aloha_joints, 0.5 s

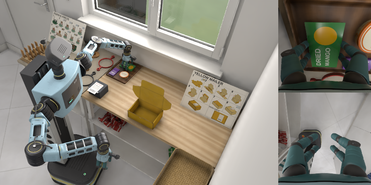R joints 111 64 -113 108 -82 84 -50, 456 -293 201, 0 0 -100, 1 -100 0, 32, tips 19 -24 131, 19 24 131, -19 23 131, -19 -24 131. L joints 111 107 -134 61 -84 65 -147, 205 728 29, 1 2 -100, -21 -98 -3, 74, tips 19 45 131, 19 -45 131, -19 -45 131, -19 45 131. Torso joints 680. Base. Camera 820 -883 1492, -20 66 -72, 95 32 3
[1.936, 1.862, -2.337, 1.065, -1.467, 1.132, -2.557, 0.66, 0.019, 0.045, 0.131, 0.019, -0.045, 0.131, -0.019, -0.045, 0.131, -0.019, 0.045, 0.131, 1.939, 1.125, -1.967, 1.876, -1.440, 1.465, -0.870, 0.28, 0.019, -0.024, 0.131, 0.019, 0.024, 0.131, -0.019, 0.023, 0.131, -0.019, -0.024, 0.131, 0.680, 0.000, 0.000, 0.000]

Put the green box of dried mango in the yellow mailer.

[1.776, 2.130, -1.929, 1.686, -1.725, 1.380, -2.189, 0.53, 0.019, 0.027, 0.130, 0.019, -0.017, 0.128, -0.019, -0.017, 0.128, -0.019, 0.016, 0.128, 1.939, 1.122, -1.967, 1.873, -1.438, 1.466, -0.871, 0.28, 0.019, -0.024, 0.131, 0.019, 0.024, 0.131, -0.019, 0.024, 0.131, -0.019, -0.024, 0.132, 0.680, 0.000, 0.000, 0.000]
